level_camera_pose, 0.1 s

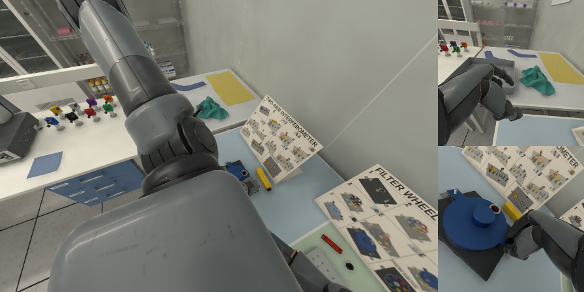R 131 702 262, -1 100 0, 81 1 58, 12, tips 17 32 123, 25 61 125, 6 61 124, -14 43 56. L -111 534 583, 46 76 45, 69 1 -72, 37, tips 17 -9 124, 27 -83 125, 6 -44 75, -13 -40 66. Base. Head 66 53. Camera 759, 0 79 61, 100 0 0
R533675316499600500581501558012t500500500i500500500m500500500r500500500 L472634396546576545569501428037t500500500i500500500m500500500r500500500 B500500500 E500500

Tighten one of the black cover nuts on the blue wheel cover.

R533675316499600500581501559000t502512496i500495498m500497498 L472634396546576545569501428038i500499500r500499499
